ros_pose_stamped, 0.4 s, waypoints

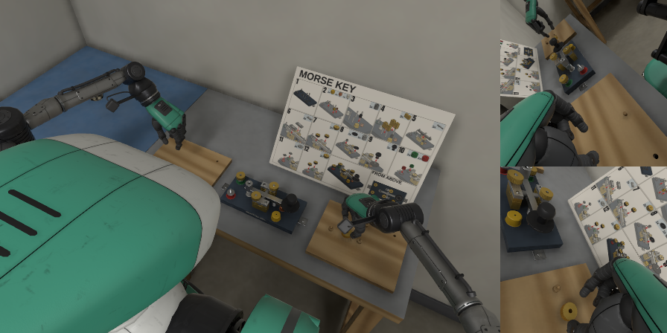R 486 -243 65, 0 0 -100, 78 63 0, 20, tips 15 22 125, 15 71 126, 6 43 74, -10 40 66, -21 39 59. L 502 300 93, 0 0 -100, 6 100 0, 15, tips 15 -25 124, 15 -68 126, 6 -43 74, -10 -40 66, -21 -39 59. Base. Camera -45 -220 849, 58 28 -77, 44 -90 1
right_pose: {position: {x: 0.4857, y: -0.2429, z: 0.0650}, orientation: {x: -0.432, y: -0.902, z: 0.002, w: 0.002}}
right_gripper: {position: 0.0202}
right_thumb: {thumb_x: 0.0150, thumb_y: 0.0220, thumb_z: 0.1245}
right_index: {index_x: 0.0153, index_y: 0.0710, index_z: 0.1255}
right_middle: {middle_x: 0.0061, middle_y: 0.0433, middle_z: 0.0744}
right_ring: {ring_x: -0.0095, ring_y: 0.0403, ring_z: 0.0660}
right_little: {little_x: -0.0214, little_y: 0.0394, little_z: 0.0592}
left_pose: {position: {x: 0.5016, y: 0.3004, z: 0.0930}, orientation: {x: -0.031, y: -1.000, z: -0.002, w: 0.001}}
left_gripper: {position: 0.0154}
left_thumb: {thumb_x: 0.0147, thumb_y: -0.0254, thumb_z: 0.1244}
left_index: {index_x: 0.0149, index_y: -0.0685, index_z: 0.1256}
left_middle: {middle_x: 0.0064, middle_y: -0.0431, middle_z: 0.0740}
left_ring: {ring_x: -0.0101, ring_y: -0.0400, ring_z: 0.0659}
left_little: {little_x: -0.0211, little_y: -0.0395, little_z: 0.0590}
base: {forward: 0.0000, left: 0.0000, turn_left: 0.000}

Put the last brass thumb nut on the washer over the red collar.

right_pose: {position: {x: 0.4896, y: -0.2429, z: 0.0319}, orientation: {x: -0.432, y: -0.902, z: 0.002, w: 0.002}}
right_gripper: {position: 0.0201}
right_thumb: {thumb_x: 0.0148, thumb_y: 0.0219, thumb_z: 0.1245}
right_index: {index_x: 0.0150, index_y: 0.0708, index_z: 0.1255}
right_middle: {middle_x: 0.0060, middle_y: 0.0439, middle_z: 0.0743}
right_ring: {ring_x: -0.0095, ring_y: 0.0403, ring_z: 0.0659}
right_little: {little_x: -0.0213, little_y: 0.0393, little_z: 0.0592}
left_pose: {position: {x: 0.5015, y: 0.3004, z: 0.0933}, orientation: {x: -0.031, y: -1.000, z: -0.002, w: 0.001}}
left_gripper: {position: 0.0151}
left_thumb: {thumb_x: 0.0146, thumb_y: -0.0252, thumb_z: 0.1244}
left_index: {index_x: 0.0147, index_y: -0.0683, index_z: 0.1256}
left_middle: {middle_x: 0.0063, middle_y: -0.0432, middle_z: 0.0742}
left_ring: {ring_x: -0.0101, ring_y: -0.0397, ring_z: 0.0652}
left_little: {little_x: -0.0209, little_y: -0.0395, little_z: 0.0591}
